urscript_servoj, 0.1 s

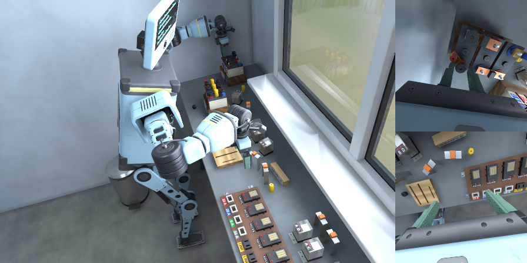R joints 29 104 -6 125 104 -85 32, 333 -436 204, 0 1 -100, 0 -100 -1, 110. L joints 109 61 -84 70 -92 95 -168, 536 512 166, 0 0 -100, 7 -100 0, 31. Torso joints 466. Base. Camera 96 -1275 1113, 7 76 -65, 96 -22 -15
servoj([0.5112, 1.8183, -0.1102, 2.1737, 1.8238, -1.4918, 0.5573]) # right
rq_move(0) # right
servoj([1.8971, 1.0629, -1.4747, 1.2145, -1.6045, 1.6632, -2.9235]) # left
rq_move(183) # left
set_torso([0.466])
set_base([0.000, 0.000, 0.0000])

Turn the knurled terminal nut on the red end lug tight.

servoj([1.8943, 1.0625, -1.4634, 1.2119, -1.6081, 1.6711, -2.6379]) # left
